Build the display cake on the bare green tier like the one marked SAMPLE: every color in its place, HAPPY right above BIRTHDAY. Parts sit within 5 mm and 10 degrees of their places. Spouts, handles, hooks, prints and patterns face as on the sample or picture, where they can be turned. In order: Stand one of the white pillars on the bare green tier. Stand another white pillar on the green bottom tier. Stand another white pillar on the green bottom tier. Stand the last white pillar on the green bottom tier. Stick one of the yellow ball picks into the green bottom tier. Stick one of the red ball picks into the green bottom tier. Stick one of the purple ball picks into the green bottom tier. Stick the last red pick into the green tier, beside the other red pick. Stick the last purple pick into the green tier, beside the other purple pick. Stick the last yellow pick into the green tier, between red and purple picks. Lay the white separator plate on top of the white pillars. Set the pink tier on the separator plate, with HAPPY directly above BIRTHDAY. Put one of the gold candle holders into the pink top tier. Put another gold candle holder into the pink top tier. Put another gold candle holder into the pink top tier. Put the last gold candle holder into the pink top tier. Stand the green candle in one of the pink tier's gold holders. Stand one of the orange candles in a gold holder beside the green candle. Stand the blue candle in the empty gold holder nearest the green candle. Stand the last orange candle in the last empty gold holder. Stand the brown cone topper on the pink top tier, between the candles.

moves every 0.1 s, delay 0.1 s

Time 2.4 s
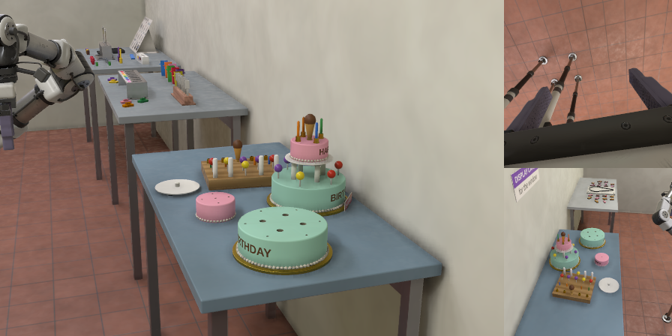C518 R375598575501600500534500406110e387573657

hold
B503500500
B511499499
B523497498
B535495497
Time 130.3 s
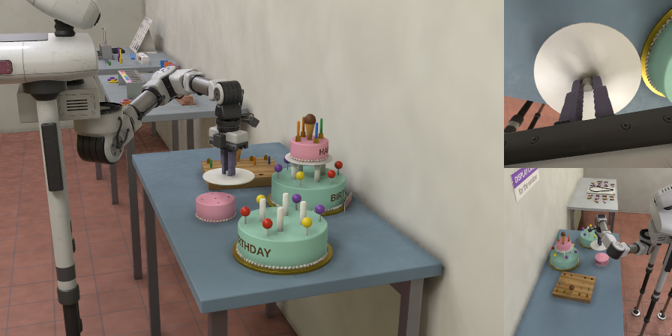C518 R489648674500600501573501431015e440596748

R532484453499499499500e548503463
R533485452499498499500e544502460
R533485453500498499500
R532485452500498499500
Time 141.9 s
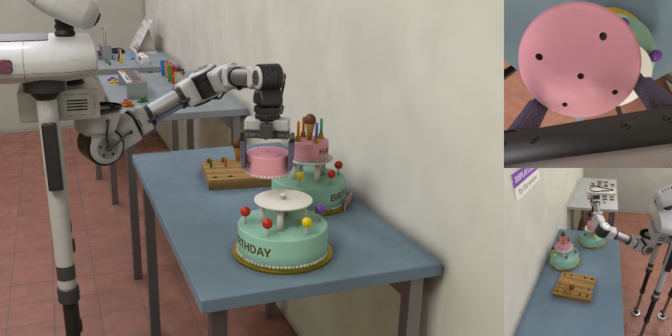C518 R515630633500600497600500493108e471590713

R516488480500480499500e512502475
R516489480500479499500e511502475
R516490480500479500500
R515493481501479500500
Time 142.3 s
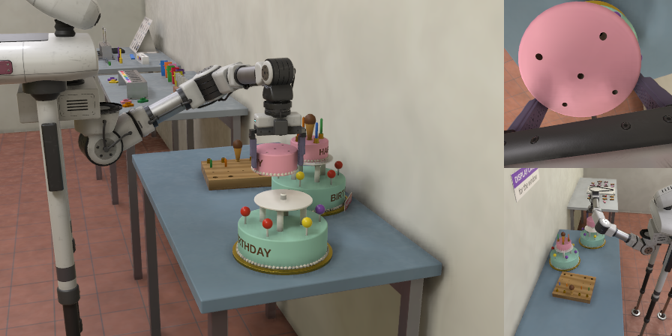C518 R521626625502600497598499522108e475589703

R515497481501480500500
R514507482500482499500
R511520485500485499500
R507527491500489500500
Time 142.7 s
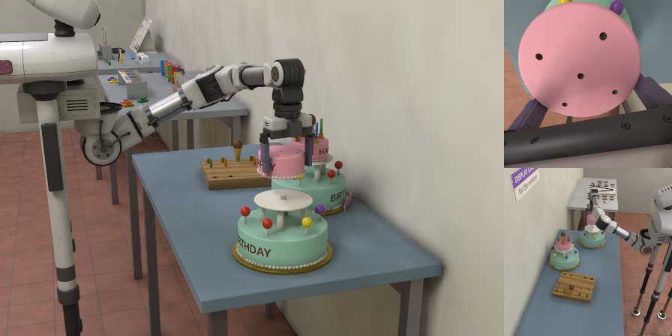C518 R527627618502600498588499547108e477587693

R503526496
R501517499
R500508500
hold
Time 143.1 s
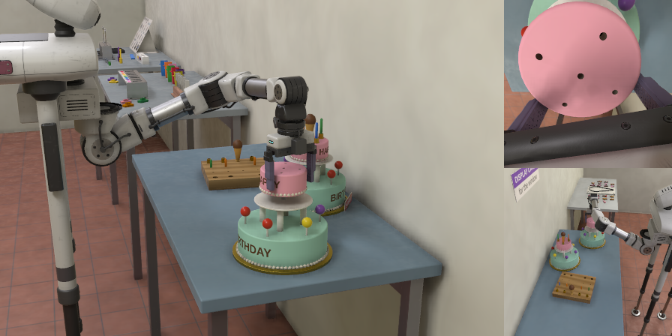C518 R529636616502600498585499553108e479591692

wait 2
R500501501501500500500
R500503502501501499500
R500505501
R500504501
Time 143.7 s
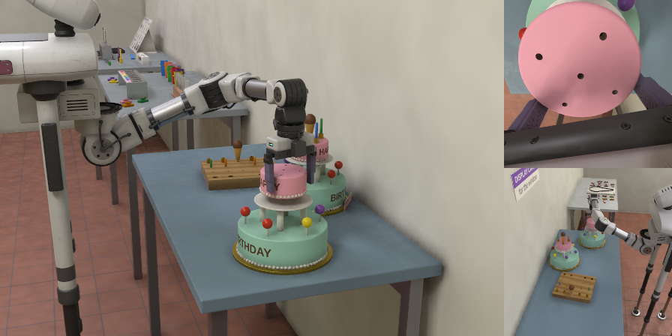C518 R529637617503600498585498552108e479592692

R499504500
R499505500
R500507500
R500508500
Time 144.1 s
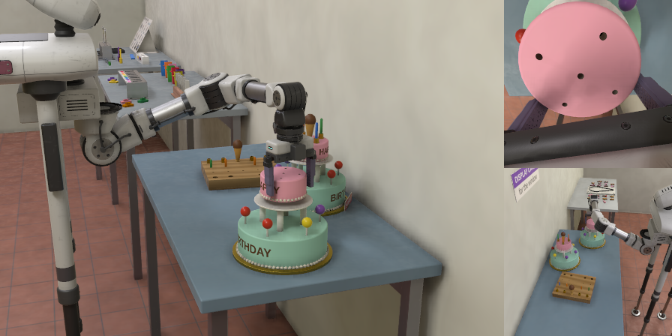C518 R529640617503600498585498552108e480592693

R500507500
R500506500
R500503500
hold
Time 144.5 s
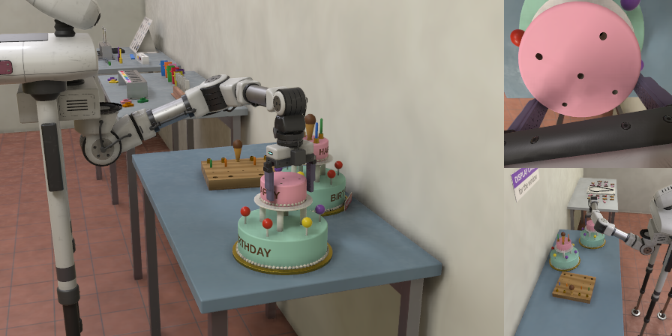C518 R529643617503600498585498552108e480594693

hold
R500502500500500500510
hold
R501495499
R502484496
R503472494
R502467494
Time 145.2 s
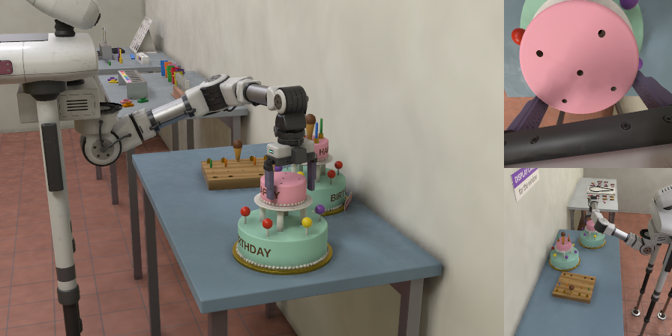C518 R529640616503600498585498552110e480593692

R502472496
hold
hold
R500500500
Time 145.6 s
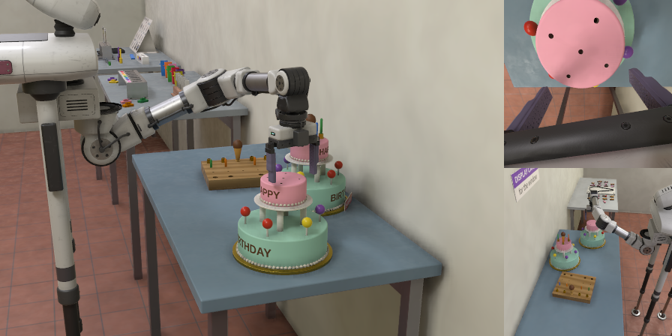C518 R530630614503600498585498552110e479589688

hold
hold
hold
R498493507500501500460
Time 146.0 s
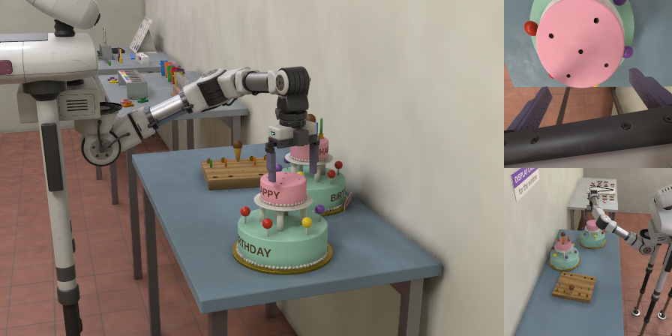C518 R530630614503600498585498552110e479589688

R496487515500503500460
R492487530500506500460
R488493543500508500460
R486501553500510500460
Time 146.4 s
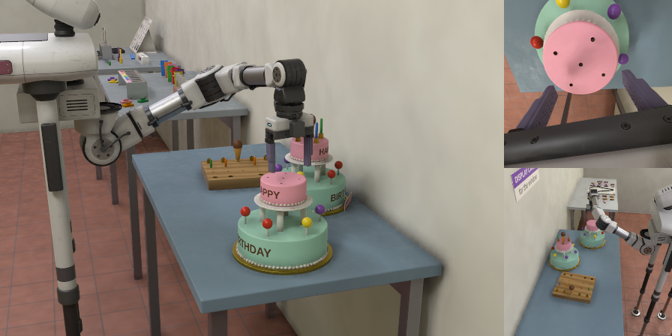C518 R528626622503600498588498547085e477587693

R485505556500511501460
R484508557501511501460
R484508557501511501472
R484508557500511501500
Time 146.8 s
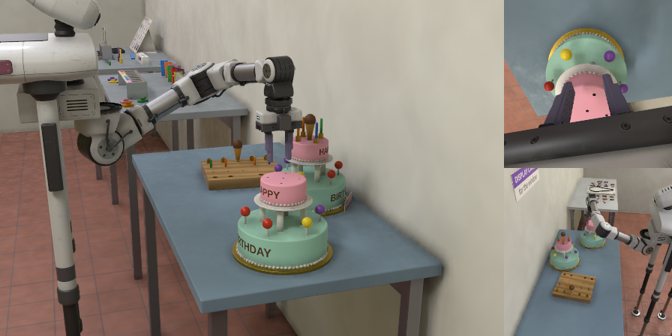C518 R521628644503600498594498534033e469588714

R485508557500511501500
R485508558501511501500
R484508557501512501500
R485508557500512500500
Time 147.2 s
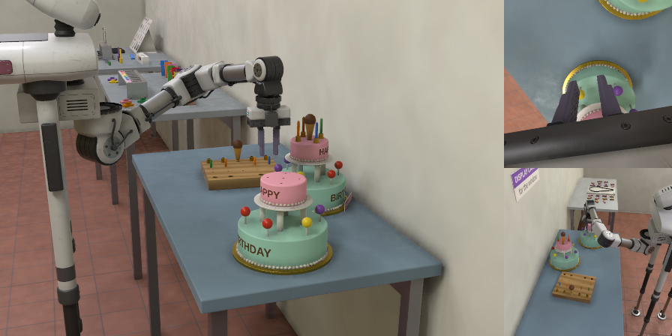C518 R515631667502600498598499519027e458593732

R486508557500511500500
R487508558501511501500
R488508558501511501500e461502525
R490509558501511500500e460499522
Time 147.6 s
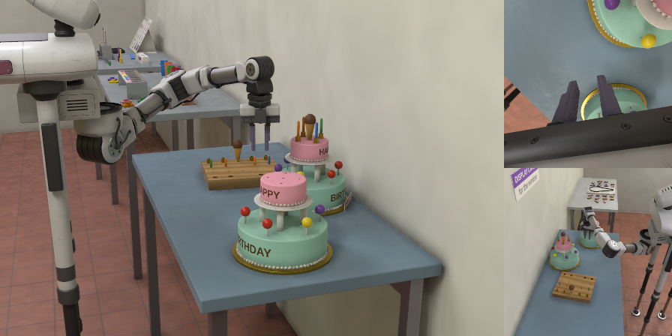C518 R509634690501600498600499503027e445599746

R491508559501511500500
R492508558500511500500e467505516
R493509559500511501500e466499513
R494508559501511500500e469501511
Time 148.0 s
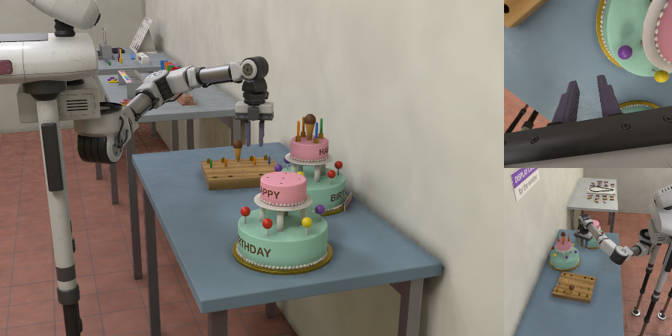C518 R505638714501600498599499488027e429601754

R495508559501512500500
R497509559501511500500
R498509559500511500500e482499504
R499508559501511500500e485495502
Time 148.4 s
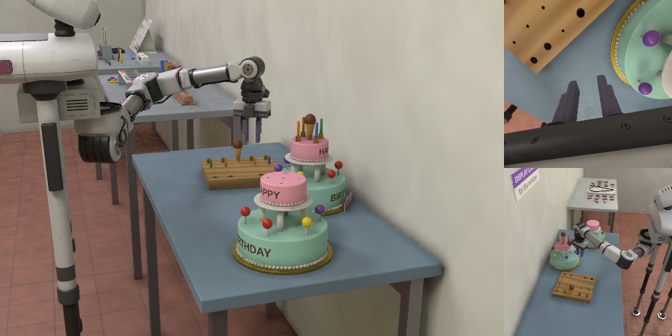C518 R503641737500600499596499472027e419603758

R499507560501511500500e490500502
R500508559501512500500
R501509559501512500500
R501508558501512500500
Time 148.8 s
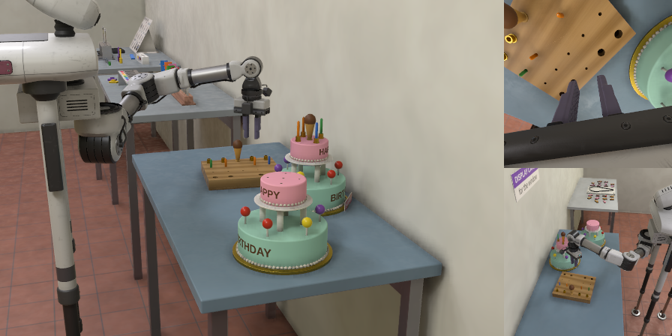C518 R503644761500600500590500457027e415603759

R501509558501511500500
R501513558501511499500
R501519555501510499500
R501530545501509500500
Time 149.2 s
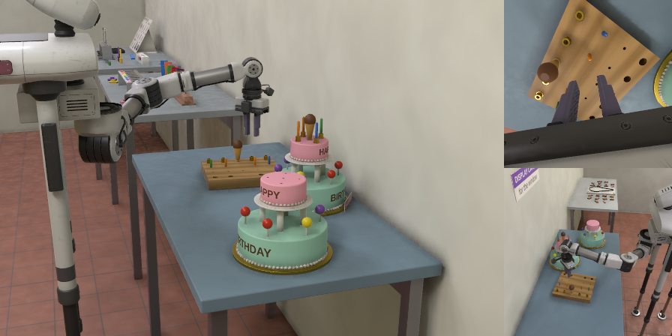C518 R502649784500600500583500444027e417607760

R502541533501507500500
R502548518
R501546507
R501536500
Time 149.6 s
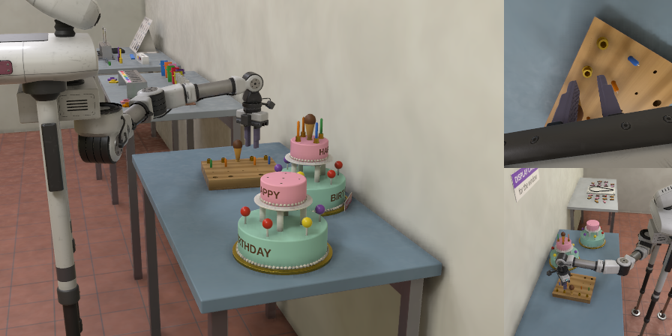C518 R502665796500600500578500438027e421615760

R501525499
R501513499
R500505500
hold
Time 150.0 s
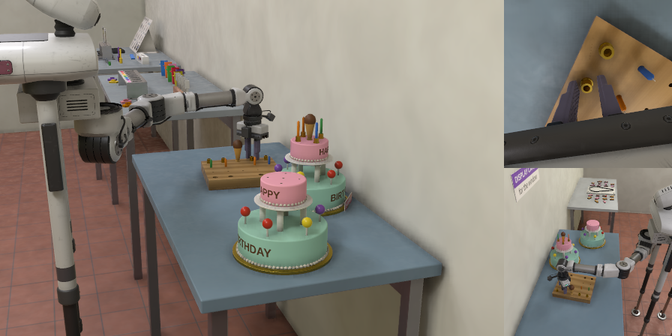C518 R503674796500600501578500438027e420620761

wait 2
R499500500500500500481
hold
R499500501
hold
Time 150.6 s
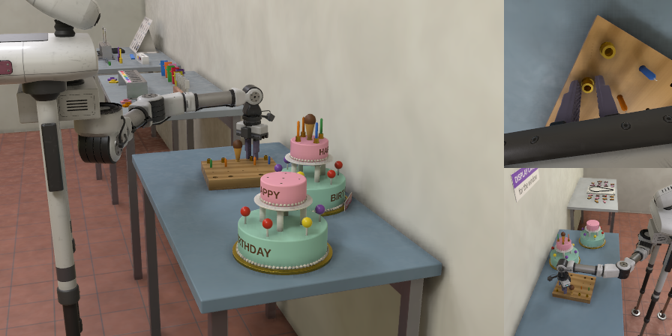C518 R502674796500600501578500438015e420620761

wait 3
R500498500
R500489500
R500477499
R500463497
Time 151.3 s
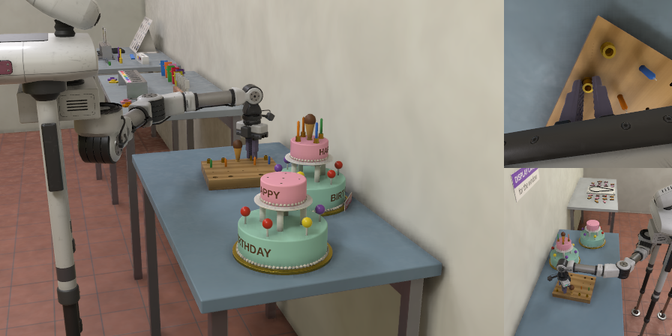C518 R502672797500600501578500438014e420620761

R501455492
R502456477
R504463462
R505473450
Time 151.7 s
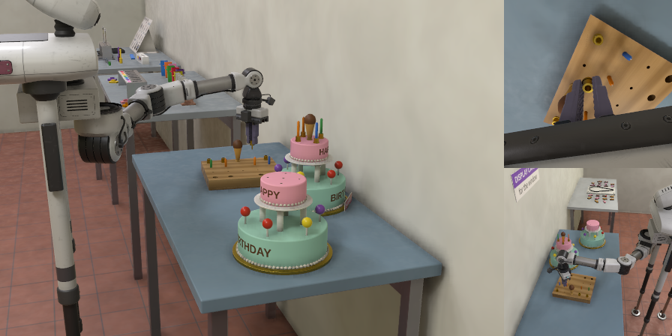C518 R503656793501600501578500438014e420612760

R505481445
R506486442
R506488442
R506488442
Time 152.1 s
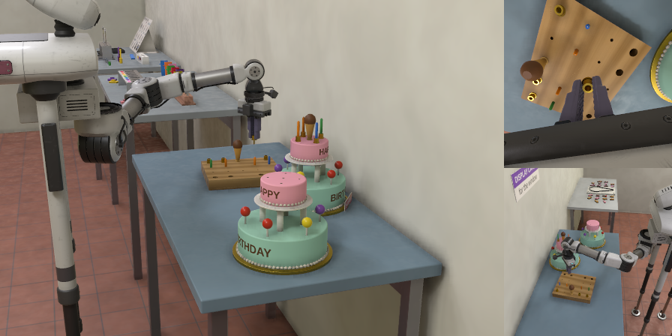C518 R505648772500600502578501438014e417606760

R506489442
R506488442
R506488442
R506488442
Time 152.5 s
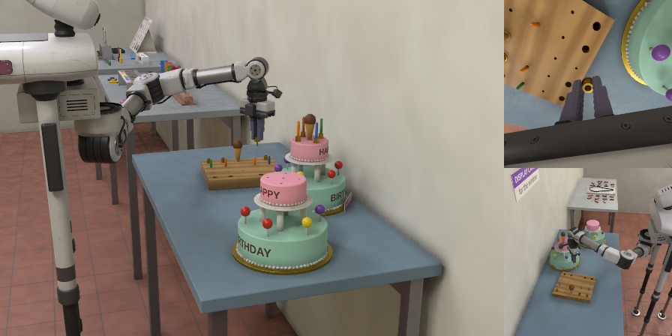C518 R508643748501600501578500438014e420603758

R506488442
R506488442
R506488442
R506488442
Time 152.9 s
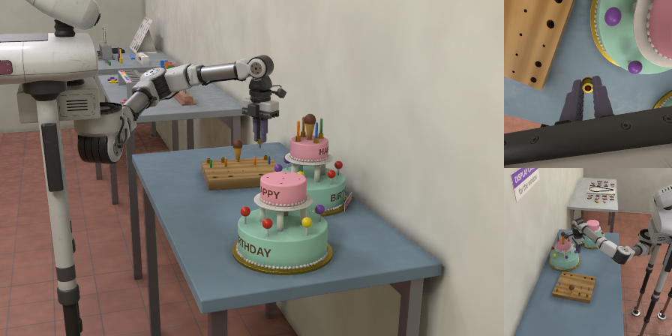C518 R510638725501600501578500438014e427598754

R506489442
R506489442
R506488442
R506488442
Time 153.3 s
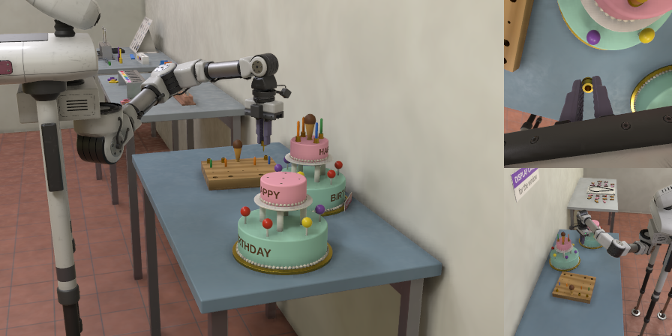C518 R513634702501600501578500438014e438594748

R506488442
R506488443
R506488443
R506489442
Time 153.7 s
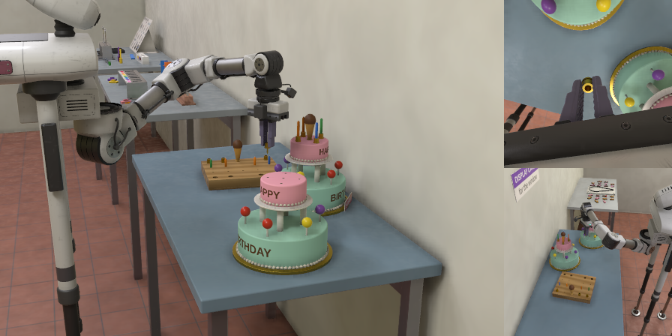C518 R515629679501600501578500438014e450588737

R506489442e533499464
R506489442e533502462
R506489442
R506488442
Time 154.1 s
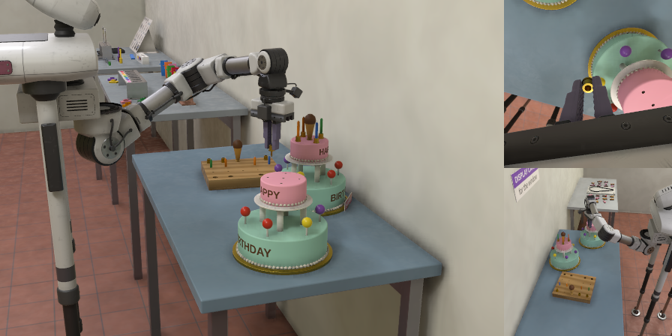C518 R518624656501600501578500438014e463587723

R505488442
R506490442
R506492443
R506499448
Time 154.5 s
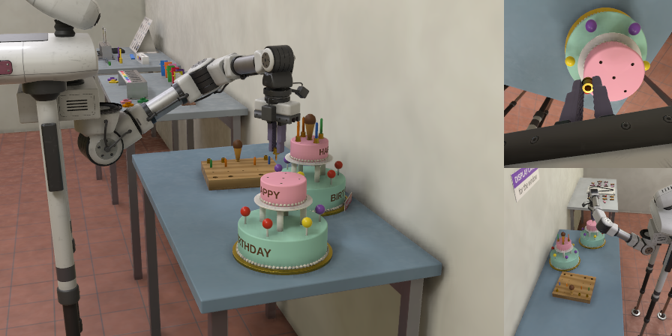C518 R521619632500600501578500438014e472584704

R504507456
R503514471
R502516485
R501511495
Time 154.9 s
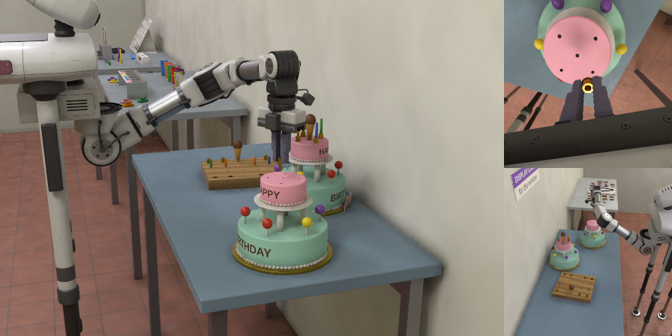C518 R522621615501600501578500438014e477585689

hold
hold
hold
hold
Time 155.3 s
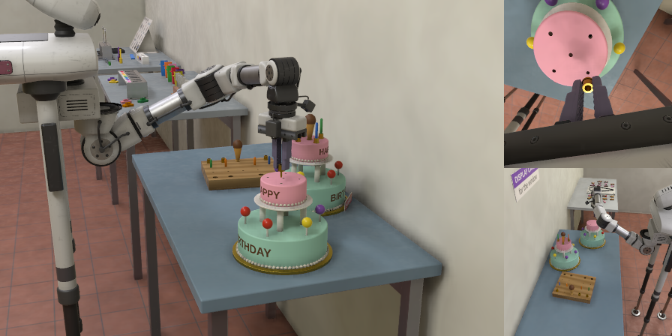C518 R523624613501600500578499438014e478586688

R500503501
R500507501
R500508501
R501506500
R501504500
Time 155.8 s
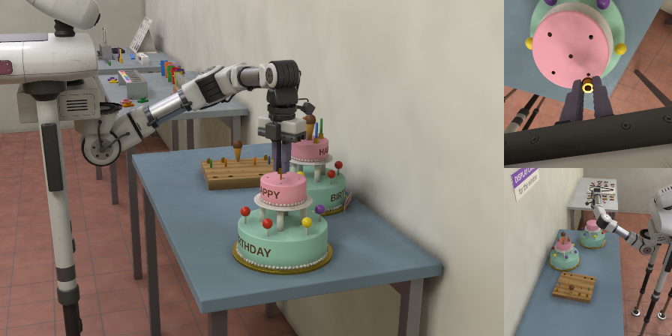C518 R523626614501600500578500438014e478587689

R500504500
R500504500
R500505500
R500509500
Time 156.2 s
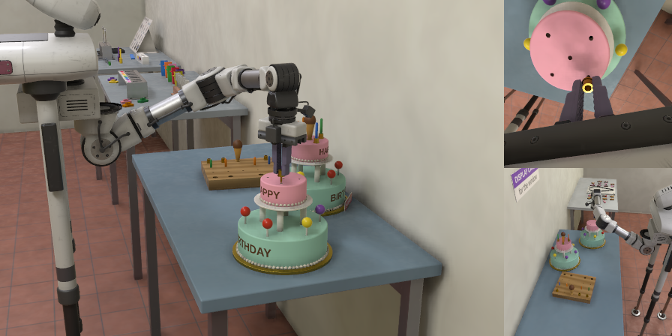C518 R523628614501600500578500438014e478588689

R500512500
R500514500
R500514500
R500511500
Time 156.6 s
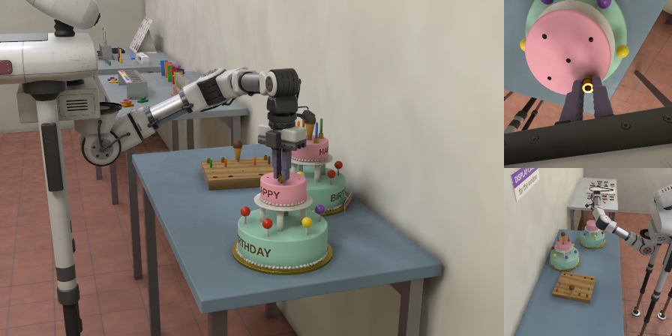C518 R523631613501600500578499438014e479589690

hold
hold
R501501500500500500500
hold
hold
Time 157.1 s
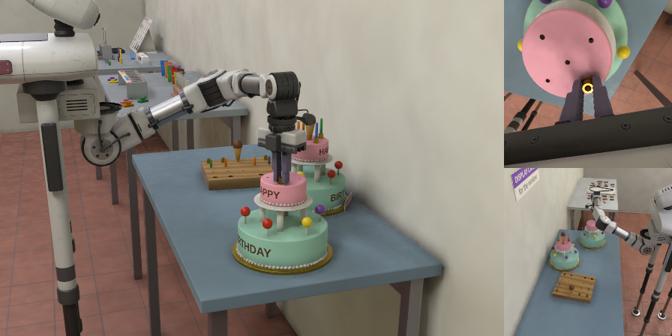C518 R523632613501600500579499438014e479590690

hold
R500500500
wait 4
R500500500500500500513
hold
hold
hold
R500496500
